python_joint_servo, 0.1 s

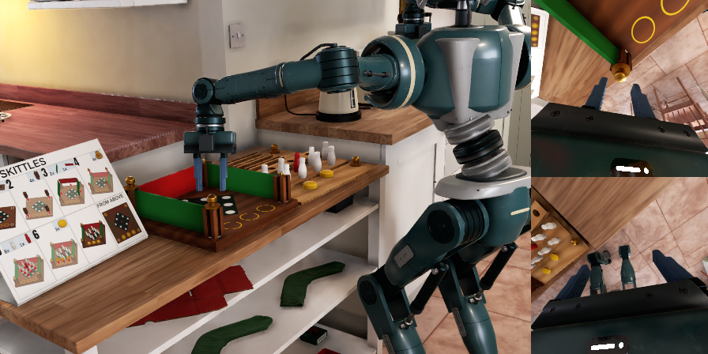R joints 120 41 -93 108 -63 98 -111, 389 -150 1049, 0 0 -100, 0 -100 0, 110. L joints 74 129 -88 95 -95 85 -67, 67 696 876, -21 14 -97, -56 -83 0, 43. Torso joints 307. Base. Camera -1144 1167 1295, 85 -43 -30, -46 -89 -4
right.servo_j([2.095, 0.719, -1.630, 1.891, -1.104, 1.717, -1.946])
right.gripper.move(0.110)
left.servo_j([1.294, 2.249, -1.532, 1.659, -1.651, 1.479, -1.161])
left.gripper.move(0.043)
torso.move(0.307)
base.move(0.000, 0.000, 0.000)

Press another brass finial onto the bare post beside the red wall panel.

right.servo_j([2.095, 0.720, -1.630, 1.890, -1.104, 1.717, -1.947])
left.servo_j([1.311, 2.236, -1.498, 1.706, -1.641, 1.528, -1.102])
